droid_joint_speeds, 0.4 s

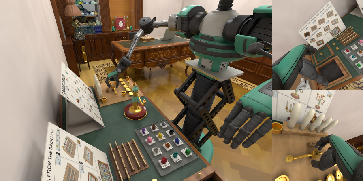R joints 86 54 -121 91 39 -54 103, 527 -347 53, -1 -1 -100, 82 -58 0, 41, tips 15 19 124, 24 75 125, 6 75 125, -10 40 66, -21 39 60. L joints 121 107 -108 123 77 -67 18, 395 429 315, 0 1 -100, -100 0 0, 96, tips 15 12 123, 21 -106 124, 4 -106 125, -13 -107 122, -28 -104 102. Torso joints 337. Base. Camera 734 544 579, -34 -77 -53, -91 41 0

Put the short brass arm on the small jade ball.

[0.04, -0.02, -0.07, -0.01, 0.02, 0.03, 0.03, 0.61, 0.000, 0.007, 0.000, -0.003, -0.006, 0.000, 0.001, -0.004, 0.000, 0.000, 0.000, 0.000, 0.000, 0.000, 0.000, 0.00, 0.00, 0.00, 0.00, 0.00, 0.00, 0.00, 0.00, 0.000, 0.000, 0.000, 0.000, 0.000, 0.000, 0.000, 0.000, 0.000, 0.000, 0.000, 0.000, 0.000, 0.000, 0.000, 0.000, 0.000, 0.000, 0.000]
